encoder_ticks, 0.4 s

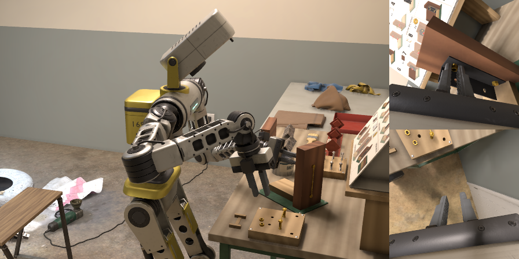R joints 69 85 -53 123 87 -91 141, 385 -361 1053, 30 -1 -95, 93 -23 30, 24. L joints 5 13 -35 123 -23 -44 -41, 484 44 986, 95 -29 -12, -19 -22 -96, 12. Torso joints 426. Base. Camera 477 -1584 1667, -21 92 -33, 97 22 0
2837,3018,1444,3453,3033,1016,3649,24,2103,2197,1647,3452,1786,1553,1576,12,426,0,0,2048

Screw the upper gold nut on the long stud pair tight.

2837,3019,1444,3453,3033,1017,3649,24,2029,2179,1685,3339,1292,1859,1557,8,427,0,0,2048
